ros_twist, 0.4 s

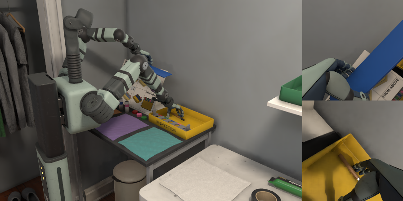R 609 -75 16, 3 -1 -100, 100 3 3, 81, tips 13 -11 103, 18 89 104, 3 90 105, -11 90 102. L 543 124 303, 14 1 -99, -98 -10 -14, 57, tips 12 -5 105, 18 -74 106, 3 -75 105, -10 -74 101. Base. Camera -382 -1270 757, 53 76 -38, 82 -57 0

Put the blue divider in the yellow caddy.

right_twist: {linear: {x: -0.003, y: 0.000, z: 0.001}, angular: {x: 0.00, y: 0.00, z: 0.00}}
right_gripper: {position: 0.081}
right_thumb: {thumb_x: 0.000, thumb_y: 0.004, thumb_z: 0.002}
right_index: {index_x: 0.000, index_y: -0.005, index_z: 0.002}
right_middle: {middle_x: 0.000, middle_y: -0.005, middle_z: 0.000}
right_ring: {ring_x: 0.000, ring_y: -0.005, ring_z: 0.000}
left_twist: {linear: {x: 0.000, y: 0.000, z: 0.000}, angular: {x: 0.00, y: 0.00, z: 0.00}}
left_gripper: {position: 0.042}
left_thumb: {thumb_x: 0.000, thumb_y: 0.000, thumb_z: 0.000}
left_index: {index_x: 0.000, index_y: 0.000, index_z: 0.000}
left_middle: {middle_x: 0.000, middle_y: 0.000, middle_z: 0.000}
left_ring: {ring_x: 0.000, ring_y: 0.000, ring_z: 0.000}
cmd_vel: {linear: {x: 0.000, y: 0.000}, angular: {z: 0.000}}
